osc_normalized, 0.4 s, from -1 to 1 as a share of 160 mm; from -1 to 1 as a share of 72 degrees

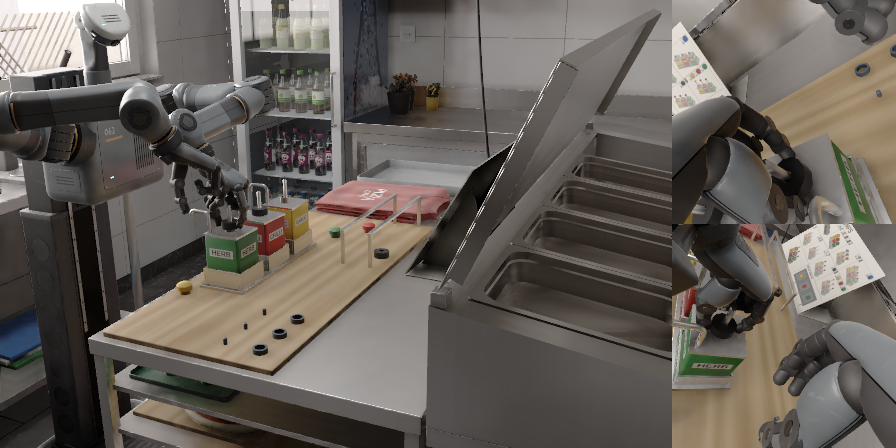R 528 -280 233, -2 -2 -100, 58 81 -3, 36, tips 17 21 124, 26 73 125, 6 73 125, -13 40 66. L 505 -141 158, 0 1 -100, -97 -23 0, 19, tips 17 -22 124, 26 -72 125, 6 -43 74, -13 -40 66. Base. Camera 1389 -1451 649, -41 86 -31, 90 43 -2

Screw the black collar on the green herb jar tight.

[0.000, 0.000, 0.000, 0.000, 0.000, 0.000, 0.24, 0.000, 0.000, 0.000, 0.000, 0.000, 0.000, 0.000, 0.000, 0.000, 0.000, 0.000, 0.000, 0.020, -0.005, -0.007, 0.003, 0.009, -0.482, 0.94, -0.002, -0.024, -0.006, -0.004, 0.015, -0.005, 0.000, -0.001, -0.023, 0.000, 0.000, -0.017, 0.000, 0.000, 0.000]
